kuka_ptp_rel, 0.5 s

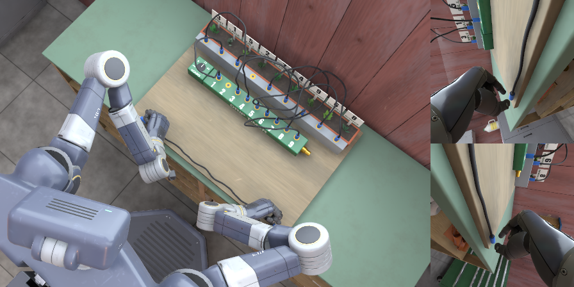R joints 26 87 -135 120 33 -111 88, 384 -275 43, 1 -81 -58, 100 2 0, 4, tips 15 33 124, 15 61 125, 6 44 74, -10 40 66, -22 40 59. L joints 16 89 -134 117 45 -111 95, 379 244 44, -1 81 -59, -100 -1 0, 5, tips 15 -33 124, 15 -61 125, 6 -44 74, -10 -40 66, -22 -39 60. Torso joints 585. Base. Camera 170 -211 1363, 21 17 -96, 64 -77 1

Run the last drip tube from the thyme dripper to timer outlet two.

R: PTP_REL {A1 0.03, A2 -0.01, A3 -0.01, A4 -0.23, A5 -0.07, A6 0.21, A7 -0.15}
R: GRIP(4.7)
L: PTP_REL {A1 0.11, A2 -0.01, A3 -0.11, A4 -0.28, A5 -0.20, A6 0.30, A7 -0.22}
L: GRIP(4.8)
